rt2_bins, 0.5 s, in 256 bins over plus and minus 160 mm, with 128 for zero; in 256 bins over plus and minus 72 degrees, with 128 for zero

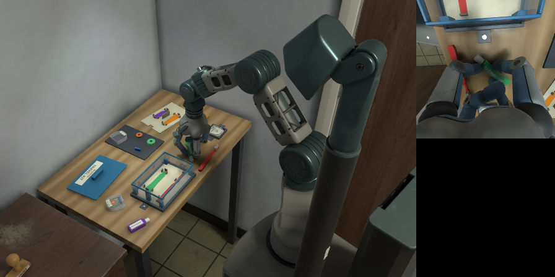R 580 -117 803, 0 0 -100, 82 -57 0, 25, tips 0 -22 158, 33 0 158, 0 22 158, 24 0 99. Base. Camera -260 649 1827, 54 -54 -65, -70 -71 0

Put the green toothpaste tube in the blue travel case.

0 128 143 164 119 114 166 211 128 128 128 128 128 128 128 128 128 128 128 128 128 128 128
